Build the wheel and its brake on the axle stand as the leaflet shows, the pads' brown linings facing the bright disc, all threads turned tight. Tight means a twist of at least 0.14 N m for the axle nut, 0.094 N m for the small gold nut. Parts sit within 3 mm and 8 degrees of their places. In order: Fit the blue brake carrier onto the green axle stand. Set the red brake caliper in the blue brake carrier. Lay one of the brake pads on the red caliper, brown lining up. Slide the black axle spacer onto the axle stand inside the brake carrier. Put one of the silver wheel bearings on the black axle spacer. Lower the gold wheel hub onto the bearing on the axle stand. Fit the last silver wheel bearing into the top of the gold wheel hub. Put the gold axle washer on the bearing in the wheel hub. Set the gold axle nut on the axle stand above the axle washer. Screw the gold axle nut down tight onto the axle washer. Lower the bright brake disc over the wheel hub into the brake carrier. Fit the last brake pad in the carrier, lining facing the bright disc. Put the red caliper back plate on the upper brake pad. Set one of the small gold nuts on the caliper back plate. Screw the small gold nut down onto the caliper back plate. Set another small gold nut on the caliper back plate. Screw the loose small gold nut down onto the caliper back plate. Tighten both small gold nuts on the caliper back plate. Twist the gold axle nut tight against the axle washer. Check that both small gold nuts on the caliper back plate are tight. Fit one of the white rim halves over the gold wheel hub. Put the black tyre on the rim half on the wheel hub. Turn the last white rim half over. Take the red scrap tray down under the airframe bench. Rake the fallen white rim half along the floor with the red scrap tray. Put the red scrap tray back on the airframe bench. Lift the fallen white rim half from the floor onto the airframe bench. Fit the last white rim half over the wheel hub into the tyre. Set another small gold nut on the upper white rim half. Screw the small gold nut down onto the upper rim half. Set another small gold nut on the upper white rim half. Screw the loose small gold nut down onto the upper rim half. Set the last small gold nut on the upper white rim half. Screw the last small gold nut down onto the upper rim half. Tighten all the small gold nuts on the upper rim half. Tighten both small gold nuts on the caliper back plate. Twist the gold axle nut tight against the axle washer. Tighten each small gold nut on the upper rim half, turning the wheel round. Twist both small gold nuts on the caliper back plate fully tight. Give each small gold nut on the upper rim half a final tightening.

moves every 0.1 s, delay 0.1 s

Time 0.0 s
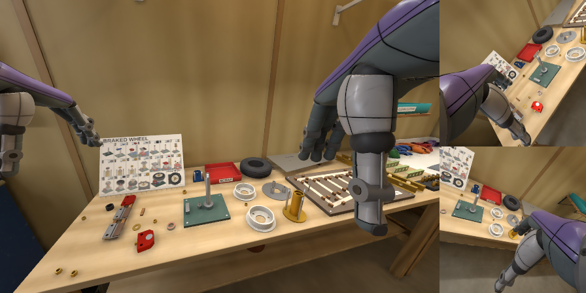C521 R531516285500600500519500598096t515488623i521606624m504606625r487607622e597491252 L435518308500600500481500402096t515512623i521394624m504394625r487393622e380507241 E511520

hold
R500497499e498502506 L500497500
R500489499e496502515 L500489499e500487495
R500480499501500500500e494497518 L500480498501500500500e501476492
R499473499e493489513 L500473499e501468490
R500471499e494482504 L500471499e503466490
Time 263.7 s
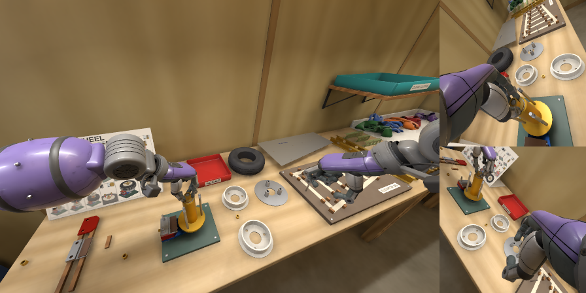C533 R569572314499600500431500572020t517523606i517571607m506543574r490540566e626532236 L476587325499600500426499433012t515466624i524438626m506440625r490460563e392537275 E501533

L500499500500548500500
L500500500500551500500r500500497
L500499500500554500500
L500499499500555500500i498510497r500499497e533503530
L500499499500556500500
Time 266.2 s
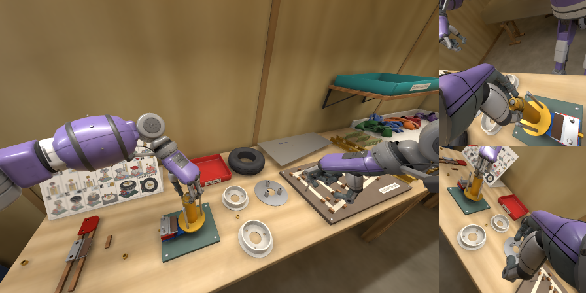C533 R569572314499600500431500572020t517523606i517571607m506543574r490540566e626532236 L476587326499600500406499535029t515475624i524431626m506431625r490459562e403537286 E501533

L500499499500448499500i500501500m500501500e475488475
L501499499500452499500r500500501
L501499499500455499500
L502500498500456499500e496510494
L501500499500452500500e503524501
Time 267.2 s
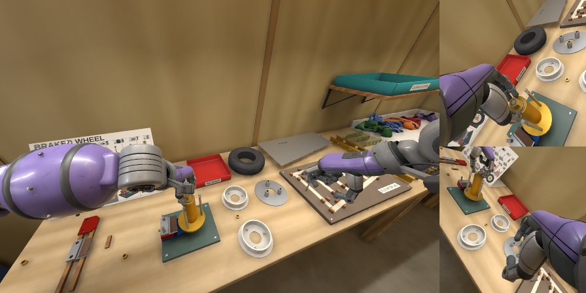C533 R569572314500600500431500572020t517523606i517571607m506543574r490540566e626532236 L476587325501600499487500401028t515475624i524432626m507432625r490459566e399542282 E501533

hold
L499501500
hold
L500500500500499500500t500499500i500502500m500501500
L500500500500500500500t500495500i500507500m500505500
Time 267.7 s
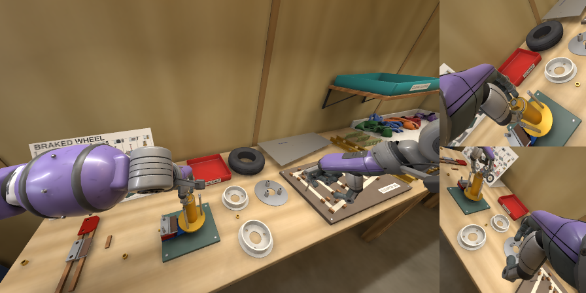C533 R569572314499600500431500572020t517523606i517571607m506543574r490540566e626532236 L477587325500600500497500400028t515475624i524432626m507432625r490459566e401542284 E501533

L500500500500502500500m500505500
L500501500500504500500t500495500i500507499m500505500
L500501500500505500500t500496500i500502499m500505500
L500500499499507500500t500496500m500506500
L500500499499510500500t499500500i499503500m500501500
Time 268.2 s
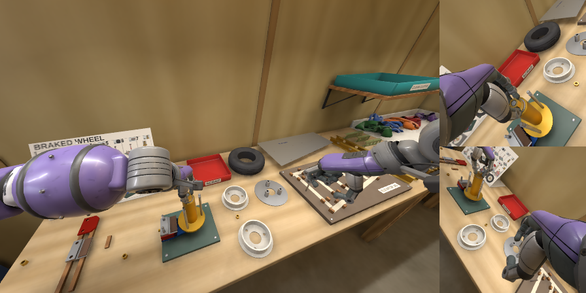C533 R569572314499600500431500572020t517523606i517571607m506543574r490540566e626532236 L477587325500600500493500400016t516469625i524438626m507438626r490459566e400542283 E501533

L500500499500523500500t500495498i499506498m500503498r500500499
L500501499500541500500t500490497i498509498m499505497r500500497
L499500499500550500500t501486496i498510497m499507497
L499500499500550499500t501488496m500507497r500500497e487489486
L499500500500548499500t501488496i498512496m500508497r500500497
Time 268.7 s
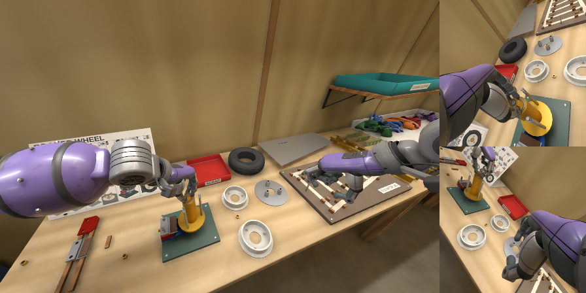C533 R569572314499600500431500572020t517523606i517571607m506543574r490540566e626532236 L476587325499600499445499417013t515466624i524437626m506439625r490459563e393540276 E501533

L499499500500547499500
L499499500500547499500r500500497
L499500500500549500500
L499500500500554500500r500499497
L500499500500556500500e532504530
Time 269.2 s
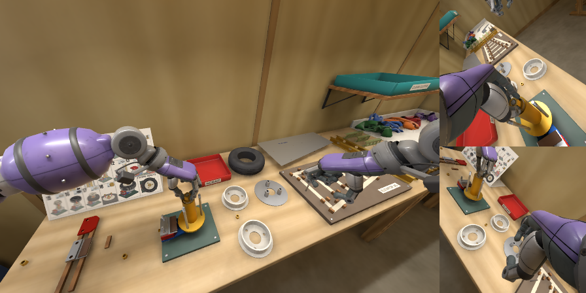C533 R569572314499600500431500572020t517523606i517571607m506543574r490540566e626532236 L476587326500600500401500487012t515465624i524438626m505440625r490459559e395540278 E501533

L500499500500556500500
L500499500500556500500r500499498e542498531
L499499500500556500500e544493529
L499499500500557500500
L500499499500554501500e542486522
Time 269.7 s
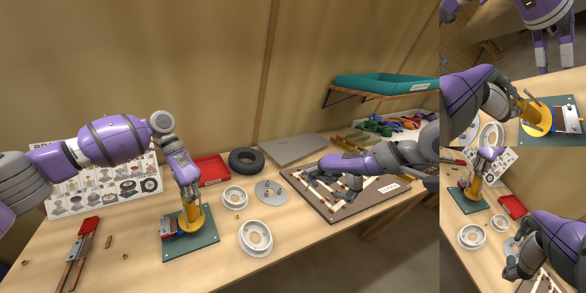C533 R569572315500600500431500572020t517523606i517571607m506543574r490540566e626532236 L476588326501600500436500577012t515466624i524439626m505440625r490458556e415541294 E501533

L499499499500538501500
L499499500500516501500
hold
hold
hold
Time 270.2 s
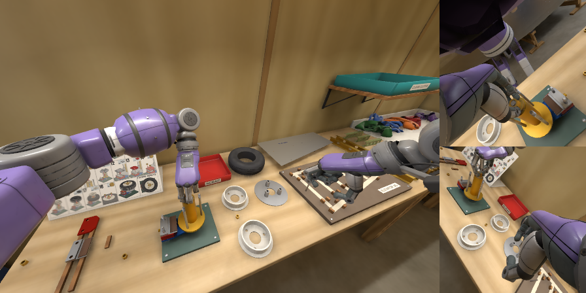C533 R569572314499600500431500572020t517523606i517571607m506543574r490540566e626532236 L477587326500600499485501599012t515467624i524440626m505440625r490458556e427537300 E501533

L498499500500498500500t502489497i498508498m500505498r500499500
L498499500501496500500t501495499i499503499m500502499e495496499
L498500500501492500500t500501500i500499500m500499500r500501500
L499500500500487500500t500501500r500501500
L499500500500470500500t500502500i500499500m500499500
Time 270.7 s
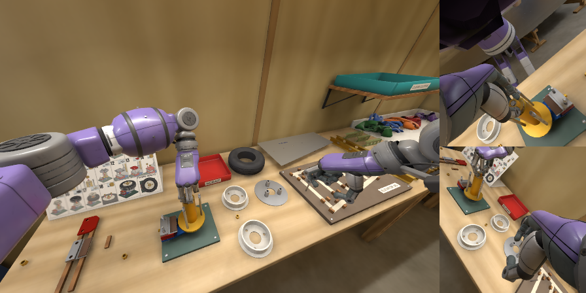C533 R569572314499600500431500572020t517523606i517571607m506543574r490540566e626532236 L477587326500600500481500598014t514468624i524438626m505439625r490457556e426536299 E501533

L499500500500453500500t501502500i500498500m500498500e463503482
L498500499500444499500t501504500i500495500m500495500r500500501
L499500499500442499500t501505500i500494499m501493499r500501505e452499470
L499501499500441499500r500501506
L500499500500441499500i499498500m501498500r500501505
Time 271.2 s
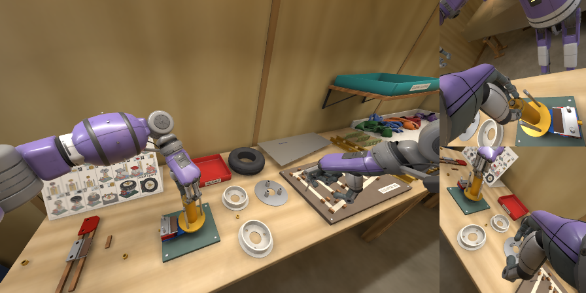C533 R569572314499600500431500572020t517523606i517571607m506543574r490540566e626533236 L476588326499600500418500558024t515472624i524433626m505434625r490458557e409537290 E501533

L500499499500445499500r500501505e467492470
L501499499500448499500r500501504
L501499499500451499500
L501499498501456499500
L501499498501457499500r500500501e494503492
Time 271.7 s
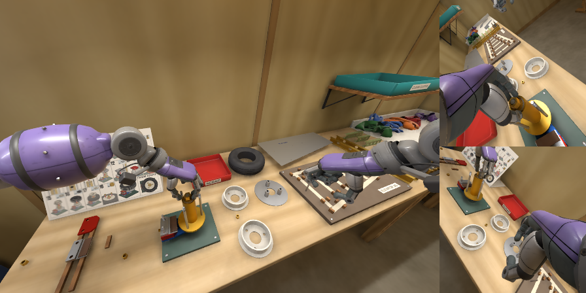C533 R569572314499600500431500572020t517523606i517571607m506543574r490540566e626532236 L476588326499600499406499466028t515474624i523431626m506432625r490460565e393533277 E501533

L502500499500455499500e500519499
L501500501500452499500e508525507
L501500501500447500500
L501499501501445500500
L501499500501460500500
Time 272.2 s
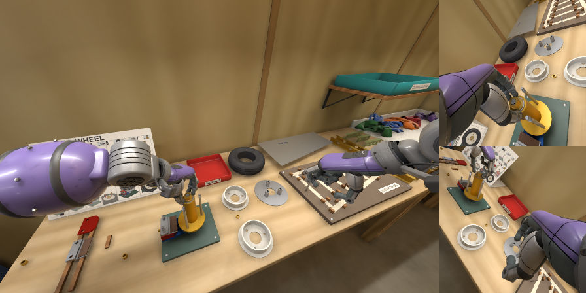C533 R569571314500600500431500572020t517523606i517571607m506543574r490540566e626532236 L476587325500600499463499407028t515474624i523431626m506432625r490460566e395540278 E501533

L500499500501481500500
hold
hold
L500501500499502501500i500502500m500501500
L501501501499503501500t500496500i500506500m500505500
